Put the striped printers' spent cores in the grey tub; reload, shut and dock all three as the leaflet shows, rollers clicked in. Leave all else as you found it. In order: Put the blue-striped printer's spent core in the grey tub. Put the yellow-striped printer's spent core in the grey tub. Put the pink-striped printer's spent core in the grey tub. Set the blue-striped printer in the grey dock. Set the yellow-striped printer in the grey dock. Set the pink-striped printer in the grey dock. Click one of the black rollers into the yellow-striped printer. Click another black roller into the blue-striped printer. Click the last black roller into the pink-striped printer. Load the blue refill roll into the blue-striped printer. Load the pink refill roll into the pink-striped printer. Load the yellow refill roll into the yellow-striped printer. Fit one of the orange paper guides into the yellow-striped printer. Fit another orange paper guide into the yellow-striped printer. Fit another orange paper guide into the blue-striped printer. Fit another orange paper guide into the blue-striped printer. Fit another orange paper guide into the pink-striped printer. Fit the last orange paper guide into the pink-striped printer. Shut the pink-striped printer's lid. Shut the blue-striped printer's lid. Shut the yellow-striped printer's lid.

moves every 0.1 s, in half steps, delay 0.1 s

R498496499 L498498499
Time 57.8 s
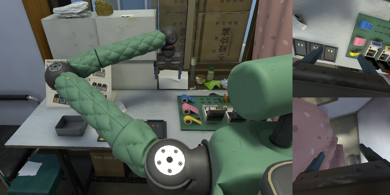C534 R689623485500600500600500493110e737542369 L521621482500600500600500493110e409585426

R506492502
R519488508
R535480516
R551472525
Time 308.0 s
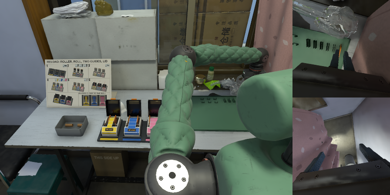C534 R709613483500600500600500493110e735543359 L648661507501600501600500493015e533583454

L497524498
L497516498
L497508498
L498502499
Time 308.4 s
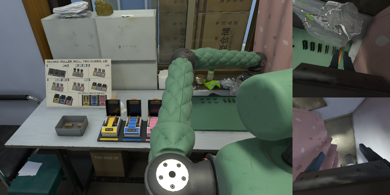C534 R709613483500600500600500493110e735543359 L647667507500600500600500494015e533587455

hold
hold
L498498496500500500485
hold
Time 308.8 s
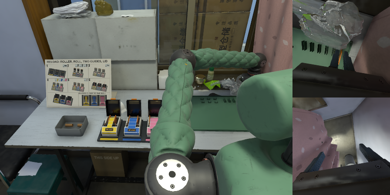C534 R709613483500600500600500493110e735543359 L648668507500600500600500494015e533587455

hold
L498496499
hold
hold
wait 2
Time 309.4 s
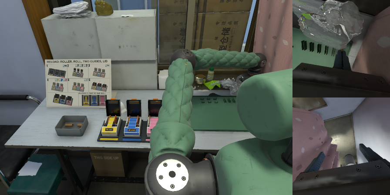C534 R709613483500600500600500493110e735543359 L647668507500600500600500494002e533587455

L497496498
hold
hold
L497496498
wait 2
L497484498e517504497
L497470498e516494495
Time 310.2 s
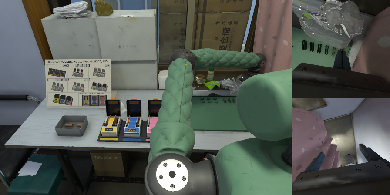C534 R709613483500600500600500493110e735543358 L647668507500600500600500494002e533587455

L491456496
L480450490
L451450482
L422456471e432472502
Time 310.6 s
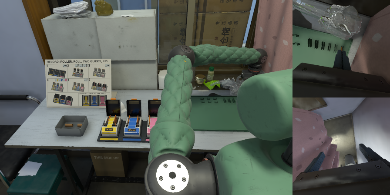C534 R709613483500600500600500493110e735543359 L646660506500600500600500494002e531582454

L401454463e408468500
L392456459e399470496
L388466456e394478493
L387476455e397482489
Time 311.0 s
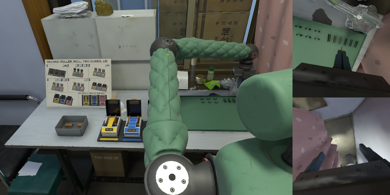C534 R709613483500600500600500493110e735543359 L626651499500600501600500494002e509572454

L382486455e395488485
L382492455e394494483
L382498455e396500479
L382498455e396502474
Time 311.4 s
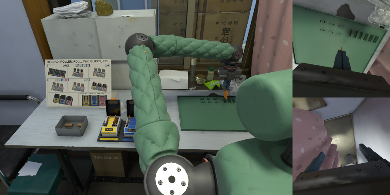C534 R709613483500600500600500493110e736543359 L601648490500600501600500493002e483567450

L381498453e393508470
L384498456e399508466
L381498456e396508459
L382498455e398510453
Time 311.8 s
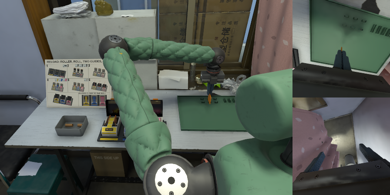C534 R709613483500600500600500493110e736544359 L576648480500600501600500493002e458566441

L381498453e397514448
L381498453499502502500e396518442
L380498455e400520437
L384498456e405522434
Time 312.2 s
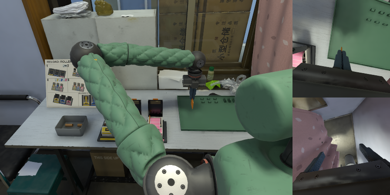C534 R709613483500600500600500493110e736544359 L551648471500600501600500493002e433567428

L384498456e402530427
L387500455e406536425
L396498459498500499500e418536426
L409498466e433530432
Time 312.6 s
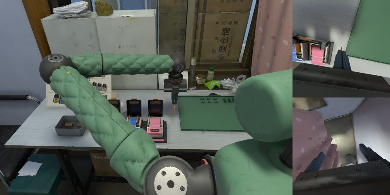C534 R709613483500600500600500493110e736544359 L526648462500600501600500493002e411573411

L436506476
L462510485
L483510493
L495506496
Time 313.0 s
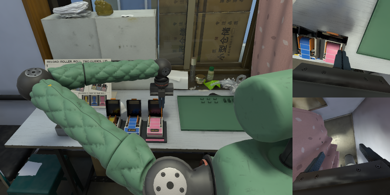C534 R709613483500600500600500493110e736544359 L511649456500600500600500493002e399579399

L497504498
L498502499
L500500497
L500500497
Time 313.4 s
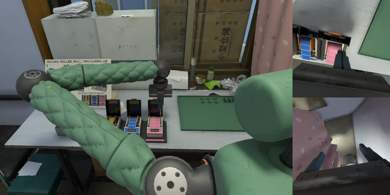C534 R709613483500600500600500493110e736544359 L510651456500600500600500493002e399580399

hold
hold
hold
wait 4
L502504497499502502500
